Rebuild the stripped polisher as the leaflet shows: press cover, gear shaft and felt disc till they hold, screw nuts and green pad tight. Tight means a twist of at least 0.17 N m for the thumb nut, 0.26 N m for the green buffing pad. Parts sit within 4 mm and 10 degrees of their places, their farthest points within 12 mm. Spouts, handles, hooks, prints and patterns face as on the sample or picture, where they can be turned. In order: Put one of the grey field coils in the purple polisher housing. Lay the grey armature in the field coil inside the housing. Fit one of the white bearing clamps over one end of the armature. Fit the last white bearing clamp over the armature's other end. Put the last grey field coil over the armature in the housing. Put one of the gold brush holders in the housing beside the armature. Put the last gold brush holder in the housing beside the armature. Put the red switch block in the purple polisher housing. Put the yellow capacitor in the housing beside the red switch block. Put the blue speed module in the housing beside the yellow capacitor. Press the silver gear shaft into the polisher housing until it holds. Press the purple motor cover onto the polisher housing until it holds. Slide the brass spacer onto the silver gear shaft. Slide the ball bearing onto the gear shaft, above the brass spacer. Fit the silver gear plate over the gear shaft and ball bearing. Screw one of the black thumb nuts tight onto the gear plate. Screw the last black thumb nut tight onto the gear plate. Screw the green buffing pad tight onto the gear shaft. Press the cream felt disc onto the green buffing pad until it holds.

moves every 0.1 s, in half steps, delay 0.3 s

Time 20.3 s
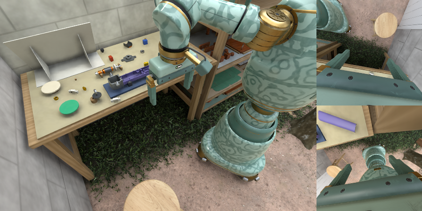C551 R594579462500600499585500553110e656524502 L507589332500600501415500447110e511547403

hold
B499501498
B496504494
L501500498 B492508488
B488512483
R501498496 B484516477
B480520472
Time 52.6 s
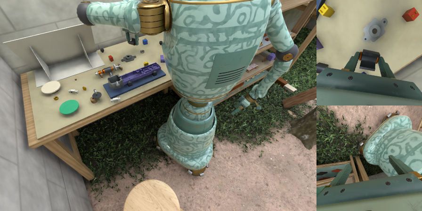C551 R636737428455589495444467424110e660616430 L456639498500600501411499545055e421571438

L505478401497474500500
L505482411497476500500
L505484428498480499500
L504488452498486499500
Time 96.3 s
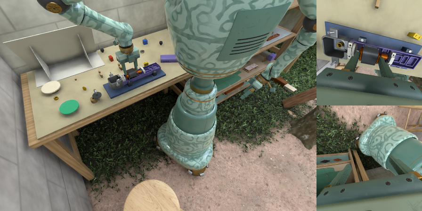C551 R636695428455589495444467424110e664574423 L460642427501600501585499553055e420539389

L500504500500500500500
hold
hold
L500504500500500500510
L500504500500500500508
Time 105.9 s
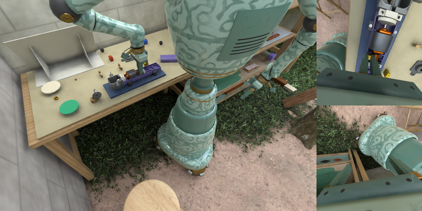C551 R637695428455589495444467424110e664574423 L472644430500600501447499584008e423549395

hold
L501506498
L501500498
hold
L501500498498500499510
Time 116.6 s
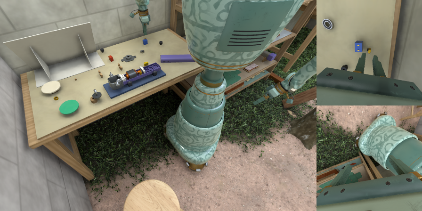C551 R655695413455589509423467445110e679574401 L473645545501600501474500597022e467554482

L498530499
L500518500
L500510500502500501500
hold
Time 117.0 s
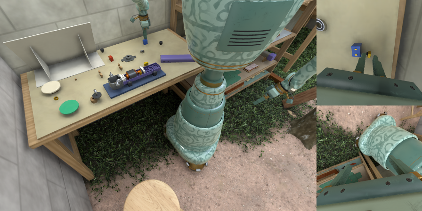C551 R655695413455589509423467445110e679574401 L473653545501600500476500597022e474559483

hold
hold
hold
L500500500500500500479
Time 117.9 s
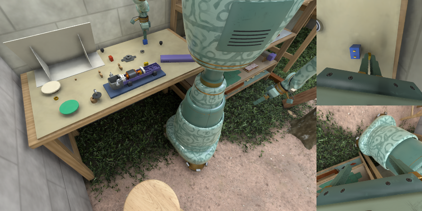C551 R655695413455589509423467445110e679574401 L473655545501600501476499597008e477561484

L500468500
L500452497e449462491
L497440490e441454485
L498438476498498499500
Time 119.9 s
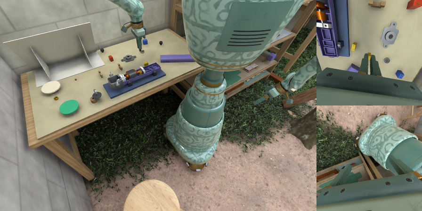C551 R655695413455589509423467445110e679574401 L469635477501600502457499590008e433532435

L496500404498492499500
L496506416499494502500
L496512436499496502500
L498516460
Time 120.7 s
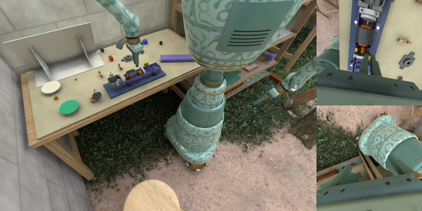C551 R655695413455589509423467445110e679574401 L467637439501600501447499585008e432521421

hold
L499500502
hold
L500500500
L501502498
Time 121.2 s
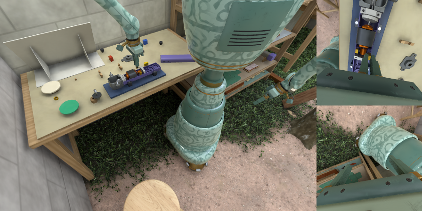C551 R655695413455589509423467445110e679574401 L467638438501600501447499585008e432522422

L501504498
L501506498
L500510497
L498516499
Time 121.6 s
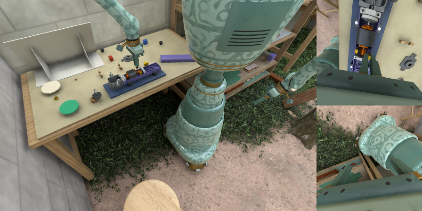C551 R655695413455589509423467445110e679574401 L467639438501600501447499585008e432522422

L500518500
L500514500
L500508500
L502502501
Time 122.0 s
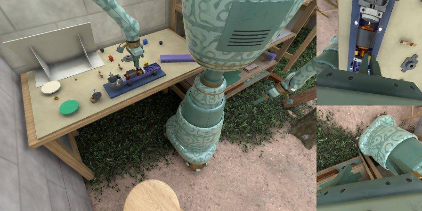C551 R655695413455589509423467445110e679574401 L467641438501600501447499585008e432524423

L503500502
L503500502
hold
L500502500
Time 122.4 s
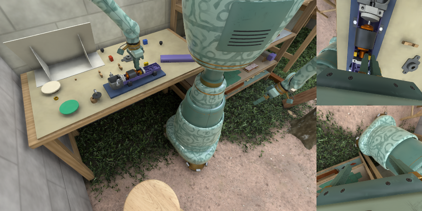C551 R655695413455589509423467445110e679574401 L467643438501600501447499585008e432526424

hold
hold
hold
L500506500
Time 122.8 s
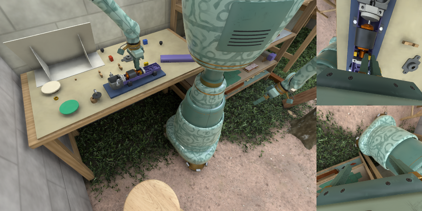C551 R655695413455589509423467445110e679574401 L467643438501600501447499585008e432526424

L500510500
L500512500
L500512500
L499514502
hold
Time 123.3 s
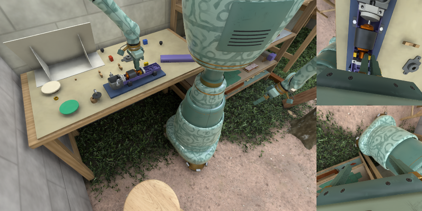C551 R655695413455589509423467445110e679574401 L467644438501600501447499585008e432527425

hold
L499506502
L499502502
L500500500
L500500500500500500510
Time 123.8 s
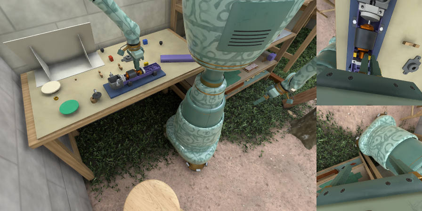C551 R655695413455589509424467445110e679574401 L467644438500600502447499585008e432527425

L500500500500500500506
hold
hold
L500498500
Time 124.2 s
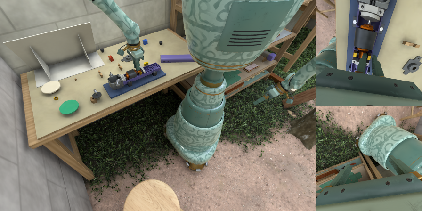C551 R655695413455589509423467445110e679574401 L467644438501600501447499585018e432527425

L500490500
L499478502
L498462503500498500500
L495452506500494500500
L486456515500484500500
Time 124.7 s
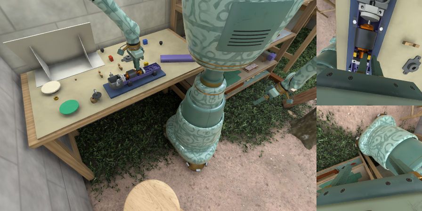C551 R655695413455589509423467445110e679574401 L467644438501600501447499585014e432526424

L472466527500472500524
L458484538500460500500
L448502546500450500500
L441512551500444500500
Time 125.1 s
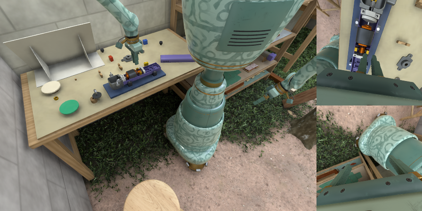C551 R655695413455589509423467445110e679574401 L465635440501600501442499581014e432518420

L439516554500442500500
L440518555500442500500
L442518554500442500500
L442516554500444500500
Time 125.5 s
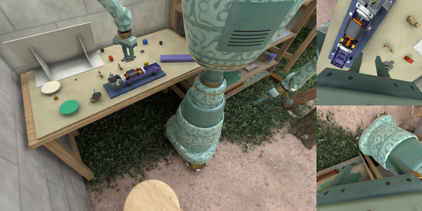C551 R655695413455589509423467445110e679574401 L454634450500600501417500555038e432516419

L440516552500444500500
L440516552502442501500
L442516554500442503500
L443516552499444502500
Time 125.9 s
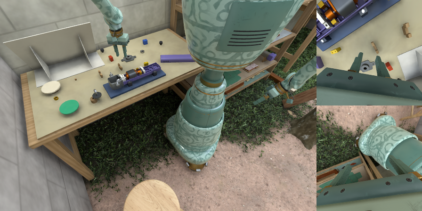C551 R655695413455589509423467445110e679574401 L441638462501600501401501514038e432522424

L443516552500446500500
L448514546502450501500
L458512538502458501500
L471508525502472501500
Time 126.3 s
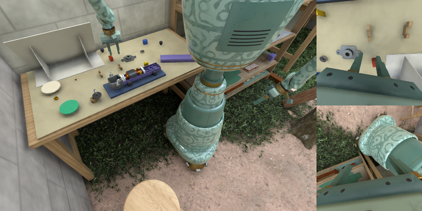C551 R655695413455589509423467445110e679574401 L428642474500600501405501470038e432529430

L482504514499484502500
L492500507
hold
L500500500502500501500
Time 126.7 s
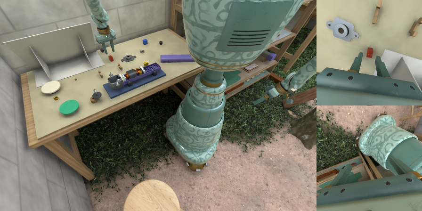C551 R655695413455589509423467445110e679574401 L419644482501600501419501442038e434535436

hold
hold
L498506499
L500516497
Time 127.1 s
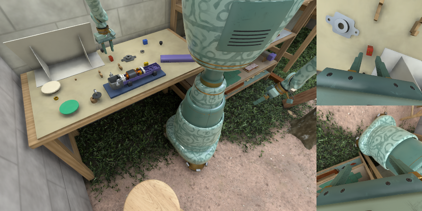C551 R655695413455589509423467445110e679574401 L418645483500600501421501439038e434536437

L501530498500498500500e507518518
L501540498e510524523
L500536500
L501530498500498500500
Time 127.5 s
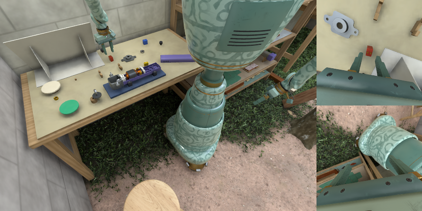C551 R655695413455589509423467445110e679574401 L418646483500600501421501439038e435537437

L501518498
L500508500
hold
L500500500500500500475
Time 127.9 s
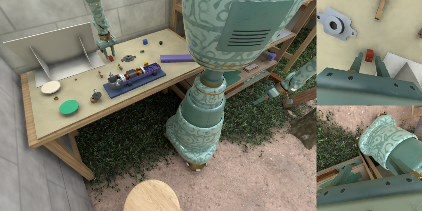C551 R655695413455589509423467445110e679574401 L418654482500600501422501438038e437542441

L500500500
hold
hold
hold
hold
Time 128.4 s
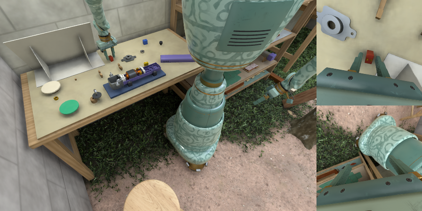C551 R655695413455589509423467445110e679574401 L418656482500600501422501437038e437543442

L500498500
L500490500500500500493
L501478498
L506462499500500500504
L514450501
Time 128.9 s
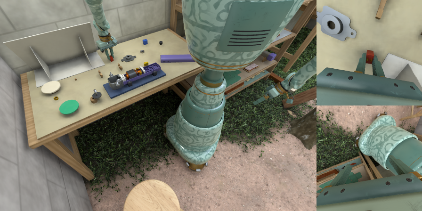C551 R655695413455589509423467445110e679574401 L418656482500600501422501437019e437543442

L532450497
L550458490
L567470478
L578480464
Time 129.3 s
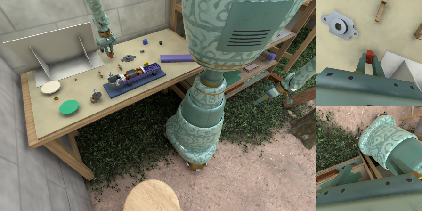C551 R655695413455589509423467445110e679574401 L419648482500600501422501438019e435537438

L580486451498506499500
L575486444500514497500
L566488447500526497500
L558490454500538500500
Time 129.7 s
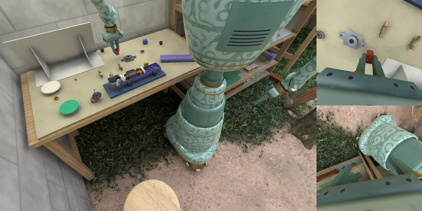C551 R655695413455589509423467445110e679574401 L433641478500600501422500438019e433529432

L550492460500548500500
L545492464498556499500
L542492464498558499500
L542492464500558500500
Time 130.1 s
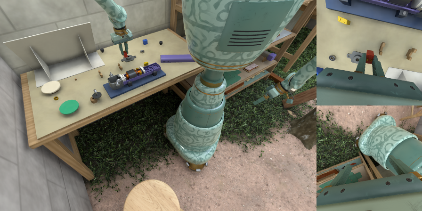C551 R655695413455589509423467445110e679574401 L448638467500600502411501454019e432524426

L544492466500558500500
L544492466500558500500
L542492464500556500500
L542494464498556499500
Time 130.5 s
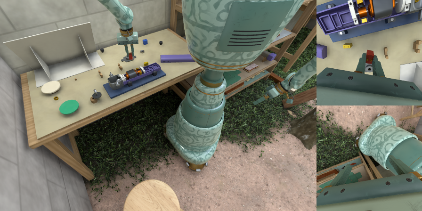C551 R655695413455589509423467445110e679574401 L458636459500600501400500496019e432522424

L544494466498556499500
L543494467500556500500
L541496466500554500500
L540500468500552500500
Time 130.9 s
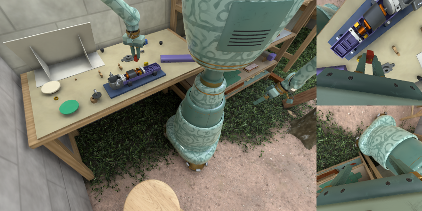C551 R655695413455589509423467445110e679574401 L466635452501600501406500534019e432522423

L533510473500544500500
L526520479500534500500
L515526487500520500500
L508526493500510500500
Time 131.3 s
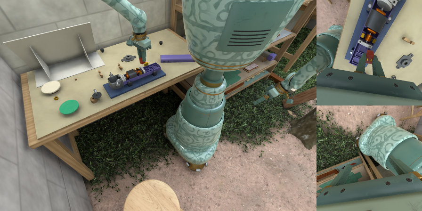C551 R655695413455589509423467445110e679574401 L476634443501600501432500574019e432525424

L502520497
L500510500
L499504502
hold
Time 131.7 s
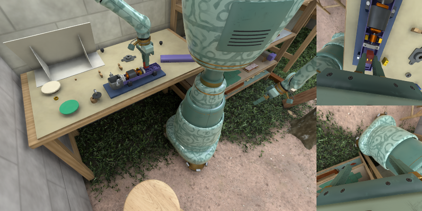C551 R655695413455589509423467445110e679574401 L480639440501600501447499585019e433531427

hold
L502502501
L502504504
L500504503
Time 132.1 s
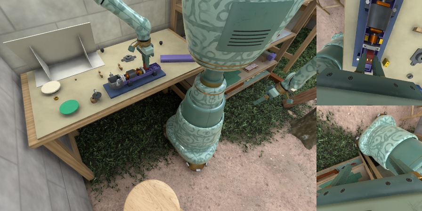C551 R655695413455589509423467445110e679574401 L480641440501600501447500585019e433532427

L500506500
L501512498
L500516500
L500518500
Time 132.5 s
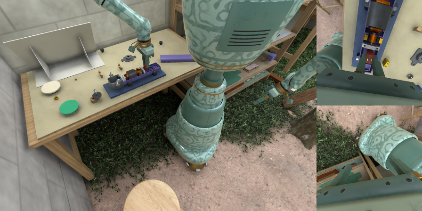C551 R655695413455589509423467445110e679574401 L480642441501600501447499585019e433533428

L500516500e503512512
L500510500
L500504500
L500504500
